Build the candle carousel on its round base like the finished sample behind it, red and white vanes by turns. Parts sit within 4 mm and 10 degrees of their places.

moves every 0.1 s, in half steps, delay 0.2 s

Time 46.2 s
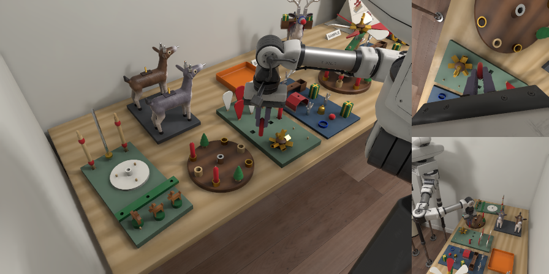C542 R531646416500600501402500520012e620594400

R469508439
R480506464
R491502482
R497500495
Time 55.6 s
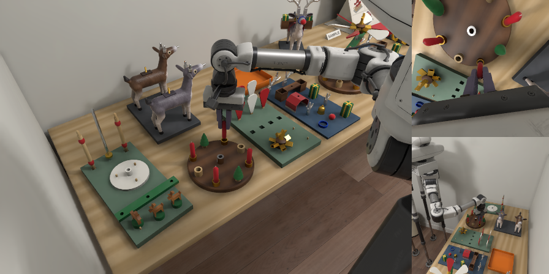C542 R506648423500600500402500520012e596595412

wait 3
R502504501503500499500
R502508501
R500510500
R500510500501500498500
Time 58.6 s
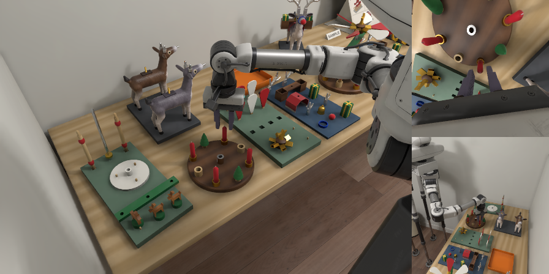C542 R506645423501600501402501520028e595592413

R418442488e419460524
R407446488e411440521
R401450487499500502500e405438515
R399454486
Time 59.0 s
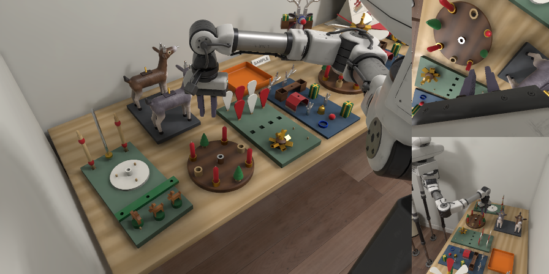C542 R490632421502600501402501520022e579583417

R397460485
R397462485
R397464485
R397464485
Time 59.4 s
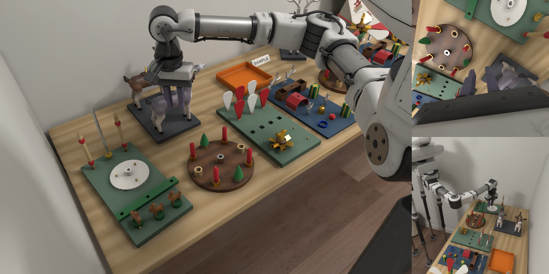C542 R468622418501600501402501520022e557575417

R396468485
R396470485
R396472485499500502500
R395476487
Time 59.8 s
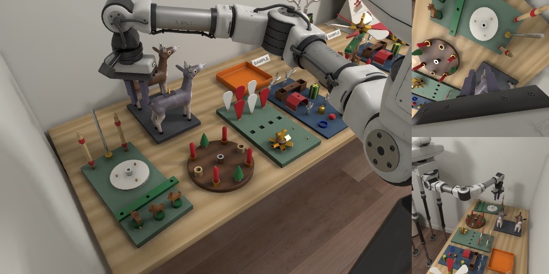C542 R445615414501600500402501520022e534569411

R401484488
R411492488
R437504492
R465512497
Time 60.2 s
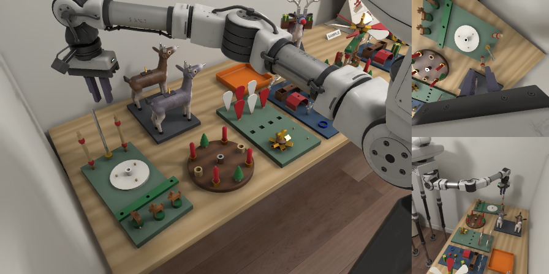C542 R423611411501600500402501520022e511565397

R487510502
hold
hold
hold
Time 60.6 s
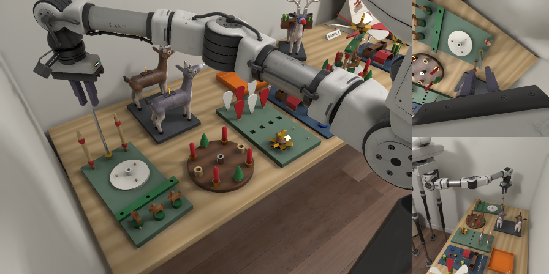C542 R419612410501600500402500520022e506566392

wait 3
R499514502
R499528502
R499544502
R500552500
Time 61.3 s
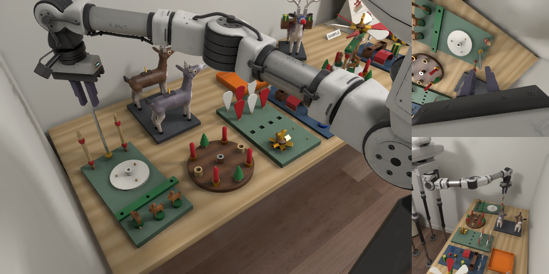C542 R419614410500600500402500520022e507567393

R500546500
R500530500
R500514500
hold
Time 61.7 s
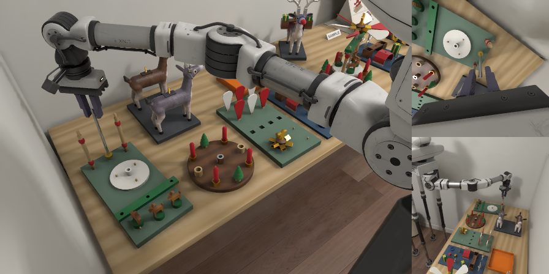C542 R419624410501600500402500520022e507572394

hold
R500500500499500502478
hold
hold
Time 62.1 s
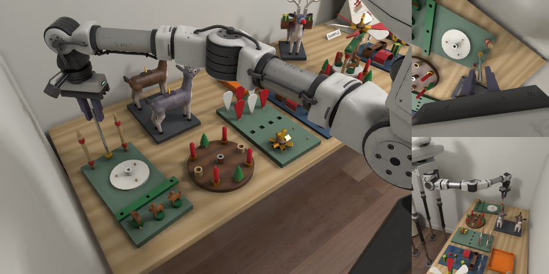C542 R419625410500600500402500520022e508572394

hold
hold
hold
hold
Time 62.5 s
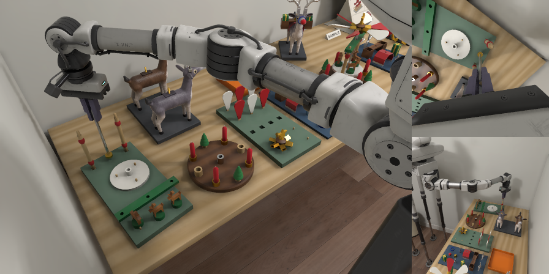C542 R419625410500600500402500520007e508572394

hold
R500488500
R500476500
R506468500
R520466498
R546464502e550492540
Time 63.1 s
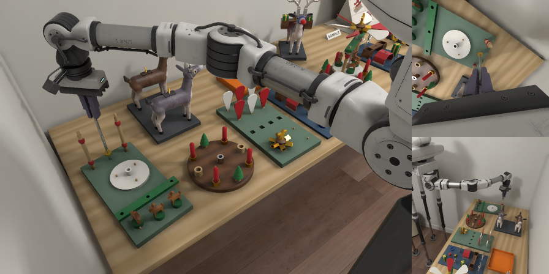C542 R419621410500600500402500520007e508570394

R570466504
R588472508
R598480509
R602486510
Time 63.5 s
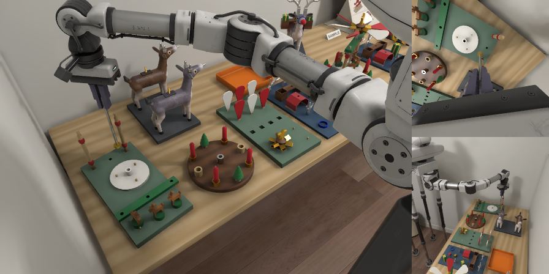C542 R433614411499600501402499520007e523569405

R604490511
R604494509
R605496507e605484526
R604498505501500498500e601480519
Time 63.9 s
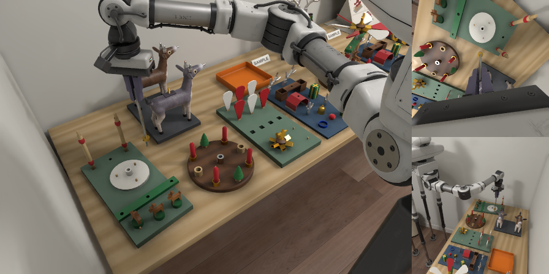C542 R455612414499600501402499520007e545569415

R604498503e603494513
R603502500e599502507
R604504496
R603502488
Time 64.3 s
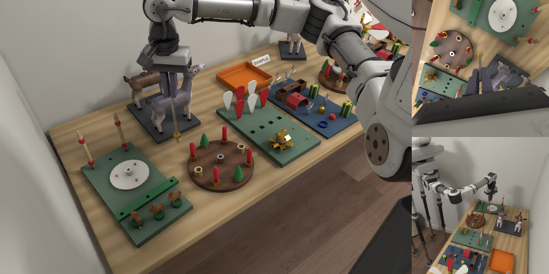C542 R477612414500600501402499520007e567567418

R600502478
R583504464
R561504455
R533504458
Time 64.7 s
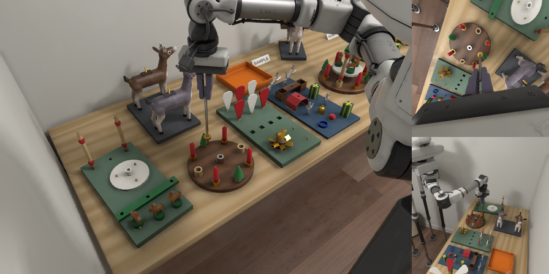C542 R498612410500600501402499520007e588568416

R513502468
R501500484
hold
hold
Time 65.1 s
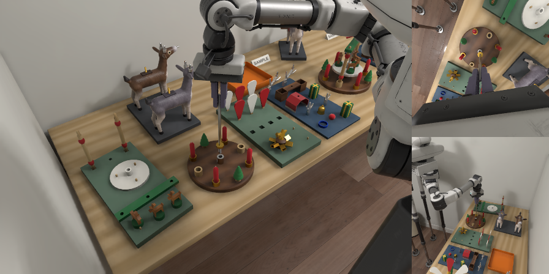C542 R503613403500600501402500520007e591568415

R500500500
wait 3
R500504500
R502508501
R502510501
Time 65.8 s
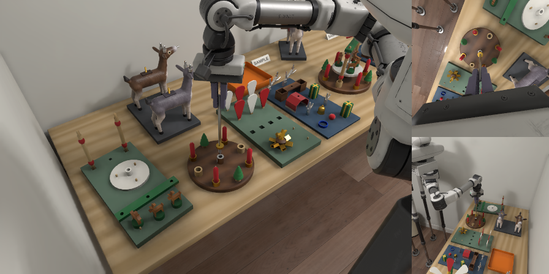C542 R503613403500600501402500520007e591568415

R502510501
R500512500498500499500
R500512500
R500514500
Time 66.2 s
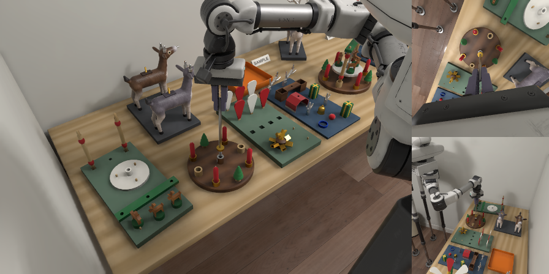C542 R503616403500600500402500520007e592570415

R500518500
R500518500
R500516500
R500516500
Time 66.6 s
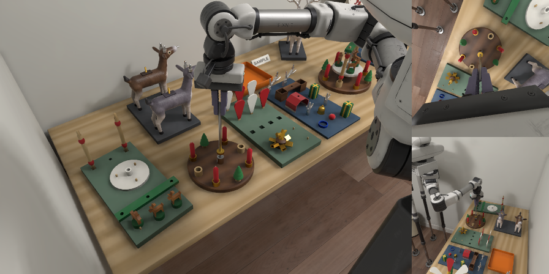C542 R503619403500600500402500520007e592571415

R500514500
hold
hold
R500504500500500500515
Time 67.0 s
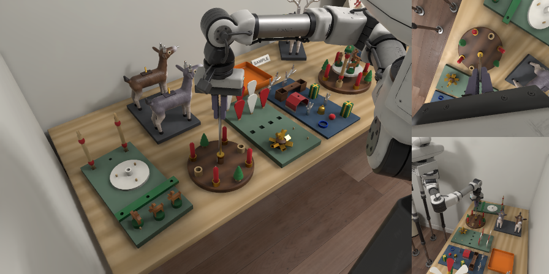C542 R503622403500600500402500520007e592572415

hold
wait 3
R500500500
hold
hold
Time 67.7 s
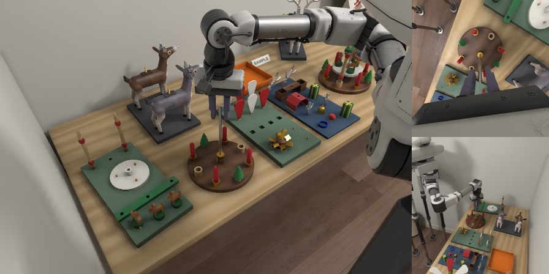C542 R503622403500600500402500520022e592573415

hold
R500488500
R500472500
R500456500
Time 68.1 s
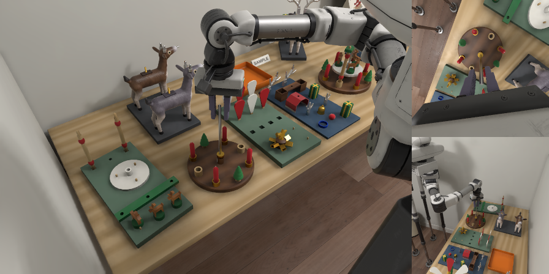C542 R503622403500600500402500520022e592572415

R499448497
R492456491499502502500
R483472482499506504510
R469492479498514508500e479506506
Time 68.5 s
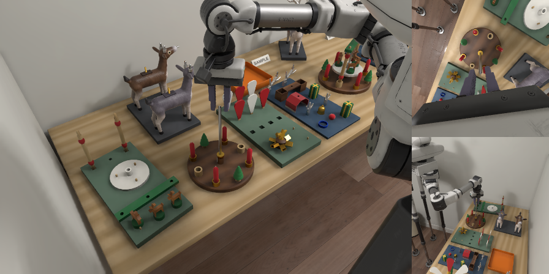C542 R503612403500600500402500520022e591567415

R456506479494522511500
R452516484492528512500
R454522487493532515500
R457524490492532516500
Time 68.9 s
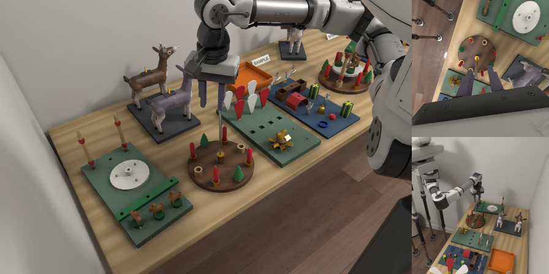C542 R495611398494600497406495533032e586569416

R457526490492532516500
R456528494492532516500
R456528494492532516500
R458528495492532516500
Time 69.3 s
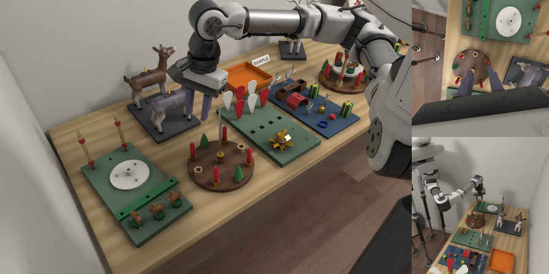C542 R486617396481598495418487555032e584575417

R460526495492532516500
R459526497492532516500
R459528497492532516500
R457528496494532517500
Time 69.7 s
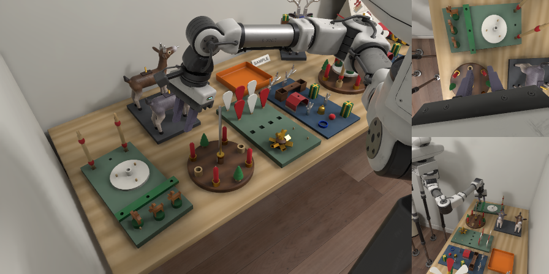C542 R476623395468595495435482574032e582582417

R459530497495532515500
R459530497493532515500e484542497
R461530498492532516500
R460528500492534516500
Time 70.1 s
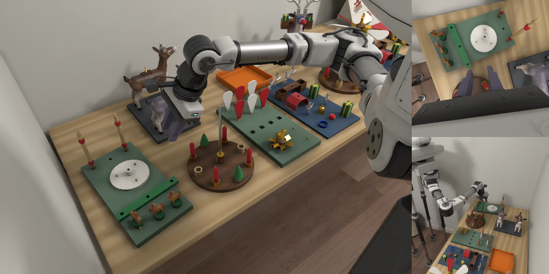C542 R467629394457590499457480588032e579589417

R460528500492534516500
R462530500492532516500
R462530500492532516500
R462530500493532515500
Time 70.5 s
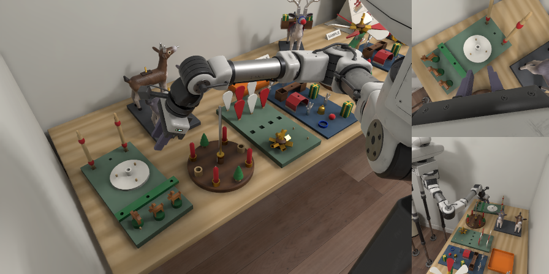C542 R458635394447584506483483597032e576599415

R462530500495532515500
R462530500494532517500
R464530501492532516500
R464530501492532516500
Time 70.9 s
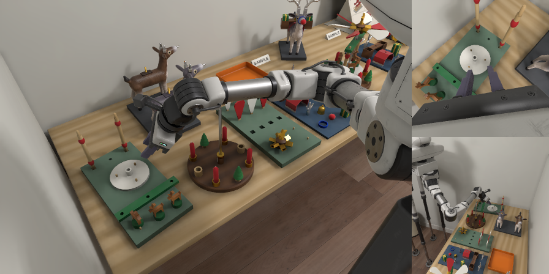C542 R450642393440578515509487599032e570610412

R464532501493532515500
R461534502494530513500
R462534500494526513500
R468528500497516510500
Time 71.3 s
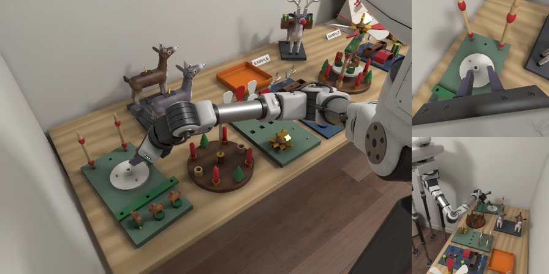C542 R442649394436572526533496594032e563621406

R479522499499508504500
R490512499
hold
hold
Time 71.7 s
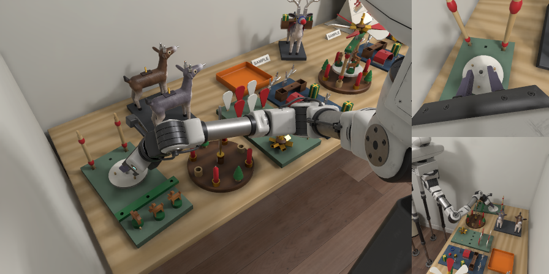C542 R436654394436570531543500590032e559626403

hold
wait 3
R496500505500504500500
R490498511500510500500
R484498518500518500500
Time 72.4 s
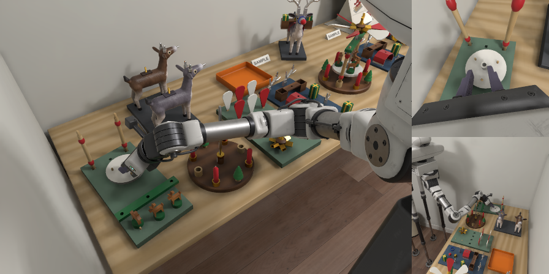C542 R435654394436570532544500590032e559626402

R482496523501522503500
R485498520501518503500
R489498513500512500500
R496498507500508500500
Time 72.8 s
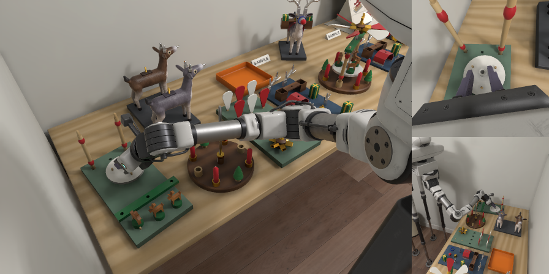C542 R432654398440569540556500583032e553626401

hold
R500500500500500500500
hold
hold
hold
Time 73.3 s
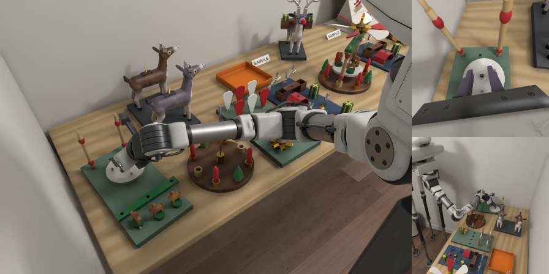C542 R431654399441569542559500581032e551626401

hold
R500512500500498500500
R499526502
R499530502
R500526500
R500514500
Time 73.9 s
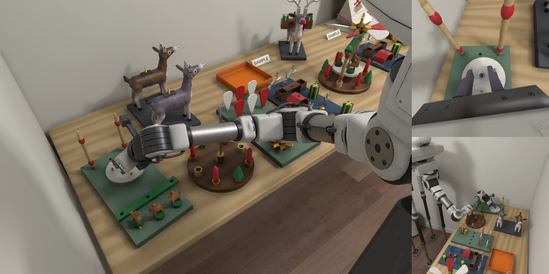C542 R431657399441569542558500582032e552628400

hold
hold
R501502498500500500468
hold
hold
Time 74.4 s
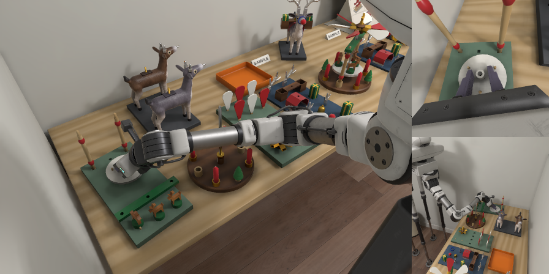C542 R431660399441569542558500582032e553629399

hold
hold
hold
hold
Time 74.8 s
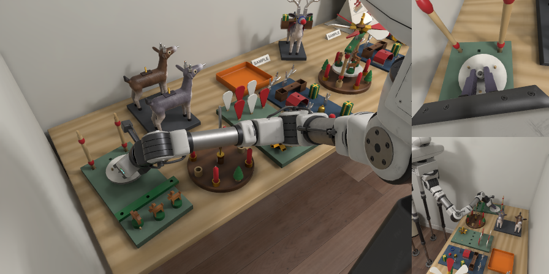C542 R431660399441569542558500581017e553629399

hold
R500486500
R500472500500498500500
R509460499500494500500
R518454497500488500500
R525450494500476500500
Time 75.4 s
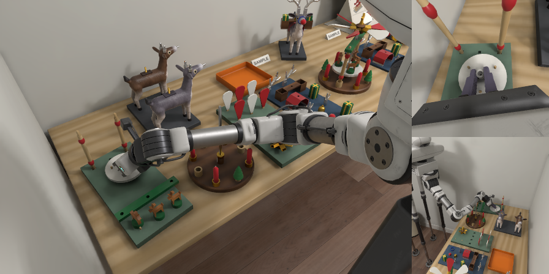C542 R431656399441569541557500582016e553627401

R528452492500466500500
R528456492500462500500
R528458490500462500500e555458526
R528458490500462500500
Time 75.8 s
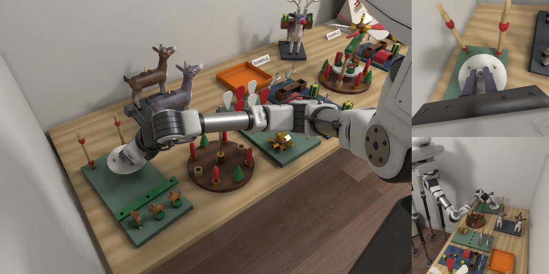C542 R437646398434569529540500592016e563621406

R530458491500460500500
R530460491498460499500
R530460493498462499500
R532458494500462500500
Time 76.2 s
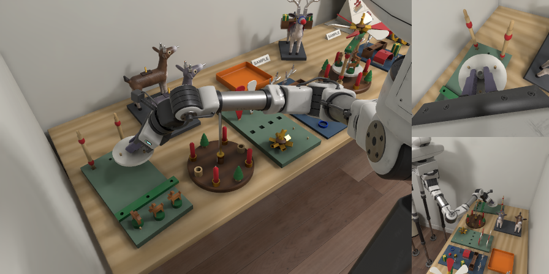C542 R444637396428569509511500599016e574611411

R534458492500460500500
R536460493500460500500
R535462495499462502500
R535462495500462500500
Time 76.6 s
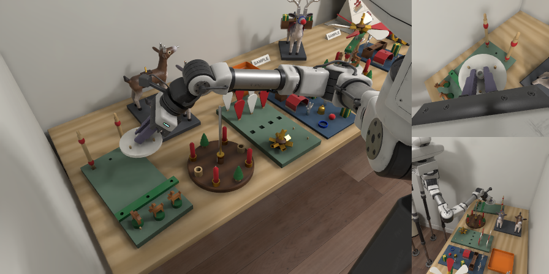C542 R451628394429570488482500598016e582603413

R536462493500460500500
R538462494500460500500
R539462496500460500500
R539462498500462500500
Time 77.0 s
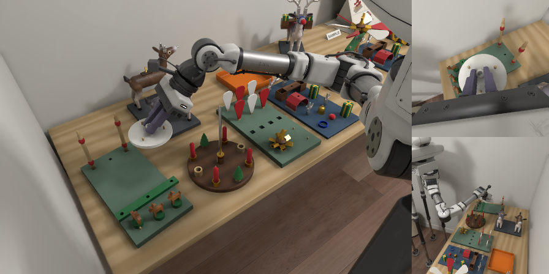C542 R459619393435569468455499589016e585600413

R540464500500462500500
R542466501501460498500
R541466503501460498500
R540466505500462500500
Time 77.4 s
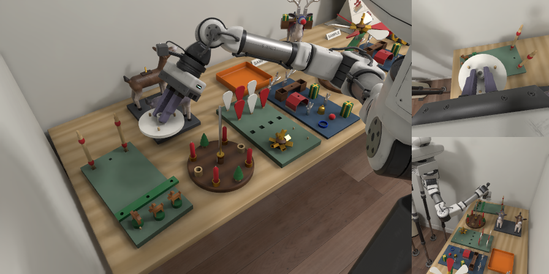C542 R468611393447569451431499573016e585597414

R543468510500462500500
R542472518500462500500
R541478524500462500500
R533494534501464498500
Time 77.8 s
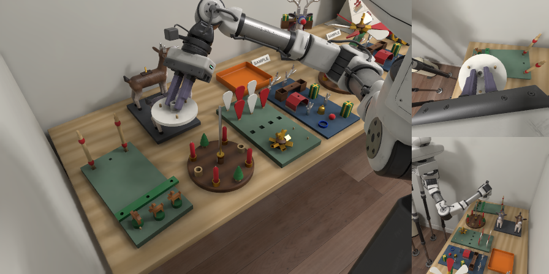C542 R477604395464570438413499550016e582593415

R522508541501470498500
R509516537498480499500
R501518528500490500500e484492503
R499514515e497486503
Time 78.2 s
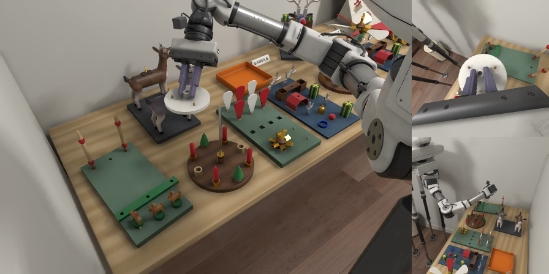C542 R483604403480570431404500527016e576591417

Re499492502
hold
hold
hold
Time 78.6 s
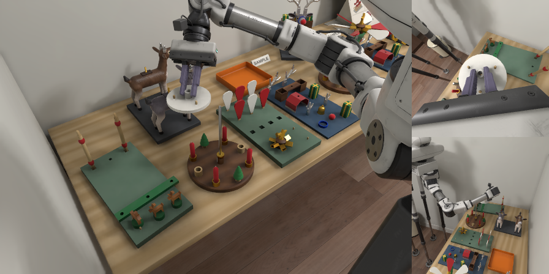C542 R483606405482570431403500524016e576590417

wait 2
R509500499
R523500495
R543500491e542504495
R559500488498498499500e561486493
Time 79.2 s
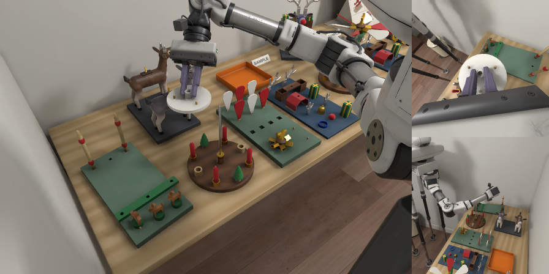C542 R484606405482570431403500525016e578590417

R566502486e566486490
R564506485
R548508488499498497500
R527510494
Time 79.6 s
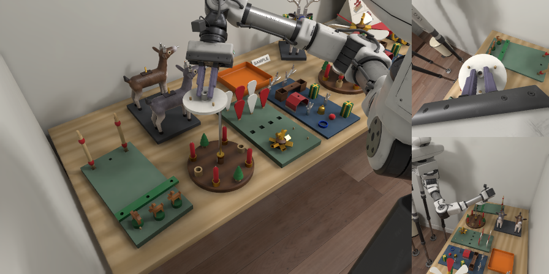C542 R497606402483569430403500524016e592590414

R511512497
R504516499
R502522501
R499532502
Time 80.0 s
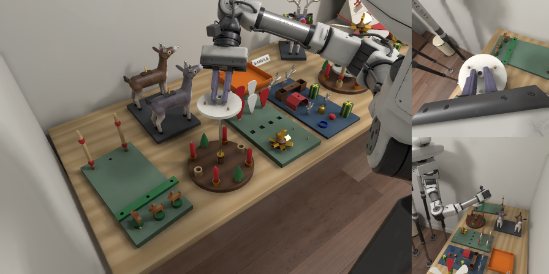C542 R502609401484569430403501523016e595591413

R500546500
R500558500
R502562501
R502562501
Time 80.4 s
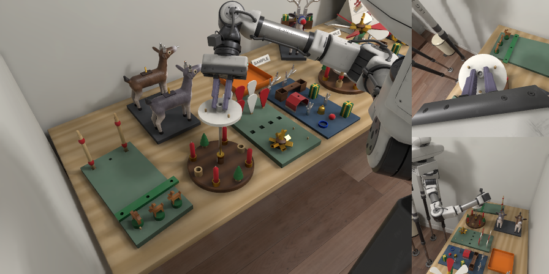C542 R502617401484569429403501523016e595597412

R502564501
R500564500
R500564500
R502564501
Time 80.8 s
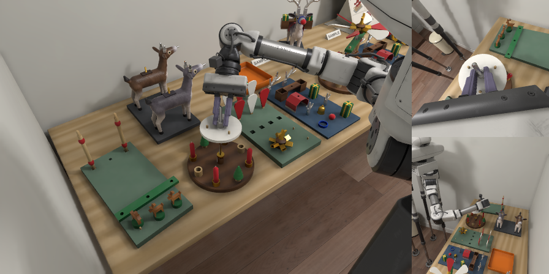C542 R503631401484569429403501523016e596604409

R502560501
R502556501
R502546501
R502532501
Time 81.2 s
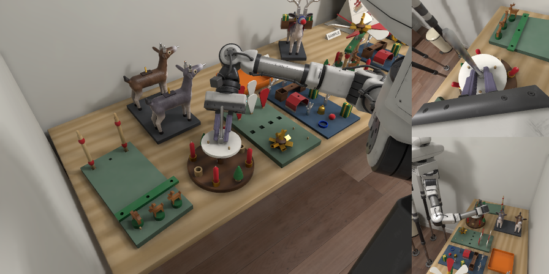C542 R503644401484569429403501523016e596610407

R502522501
R503518499
R503510499
hold
